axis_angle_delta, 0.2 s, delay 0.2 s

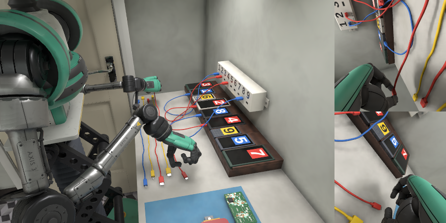R 362 -203 894, -2 -30 -95, 100 -8 0, 11, tips 18 29 107, 18 65 108, 7 43 74, -10 40 66, -21 39 60. L 372 334 918, 14 83 -54, -99 15 -1, 3, tips 15 -35 125, 15 -61 126, 6 -45 63, -10 -43 56, -22 -42 51. Base. Camera 209 -687 1418, 18 83 -52, 97 -25 -6

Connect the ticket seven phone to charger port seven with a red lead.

right position: -0.1 0.3 -0.5; rotation: 0.85 0.05 0.52 2.9; gripper: 0.8; thumb: 0.0 0.3 -0.1; index: 0.0 -0.2 -0.1; middle: -0.1 0.0 -0.1; ring: 0.0 0.0 -0.1; little: 0.0 0.0 0.0
left position: 0.0 0.0 0.0; gripper: 0.0; thumb: 0.2 -1.3 -0.4; index: 0.2 1.3 -0.4; middle: 0.0 0.0 0.0; ring: 0.0 0.0 0.0; little: 0.0 0.0 0.0
base: 0.0 0.0 0.0
